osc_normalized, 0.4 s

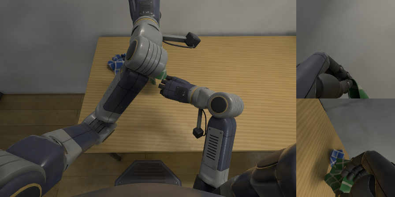R 411 -92 989, 62 -3 -79, 22 96 14, 29, tips 15 25 124, 21 69 125, 4 69 126, -12 69 122, -27 72 109. L 550 -12 1229, 79 -3 -61, -61 -5 -79, 0, tips 19 -49 123, 22 -58 128, 5 -41 122, -12 -47 121, -27 -48 109. Base. Head 0 60. Camera 99 -1 1479, 50 0 -87, 0 -100 0

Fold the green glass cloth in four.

[0.000, 0.000, 0.000, 0.000, 0.000, 0.000, 0.38, 0.000, 0.000, 0.000, 0.000, 0.000, 0.000, 0.000, 0.000, 0.000, 0.000, 0.000, 0.000, 0.000, 0.000, 0.000, 0.000, 0.000, 0.000, 0.000, 0.000, 0.000, 1.00, 0.000, 0.000, 0.000, 0.000, 0.000, 0.000, 0.000, 0.000, 0.000, 0.000, 0.000, 0.000, 0.000, 0.000, 0.000, 0.000, 0.000, 0.000, 0.000, 0.000]
